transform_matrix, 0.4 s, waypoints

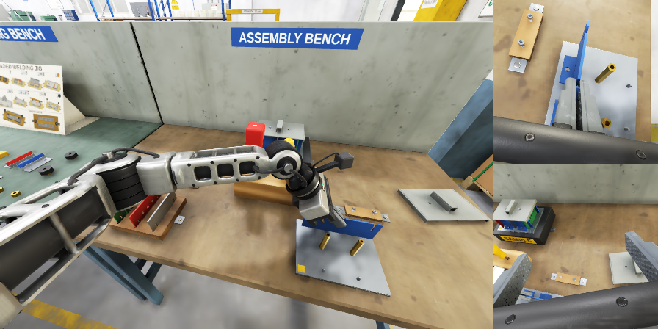R 376 -398 342, 83 15 -54, 17 -98 0, 110. L 373 -191 68, -12 -69 -72, -99 17 -1, 3. Base. Camera 126 4 420, 78 4 -63, 5 -100 0
right matrix: 0.534 0.174 0.828 0.376 0.093 -0.985 0.147 -0.398 0.841 -0.001 -0.542 0.342; gripper: 0.110
left matrix: -0.126 -0.985 -0.115 0.373 -0.707 0.171 -0.687 -0.191 0.696 -0.005 -0.718 0.068; gripper: 0.003
base: 0.000 0.000 0.000

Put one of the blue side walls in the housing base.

right matrix: 0.534 0.174 0.828 0.375 0.093 -0.985 0.147 -0.398 0.841 -0.001 -0.542 0.342
left matrix: -0.126 -0.985 -0.114 0.373 -0.706 0.170 -0.687 -0.191 0.697 -0.006 -0.717 0.055; gripper: 0.000
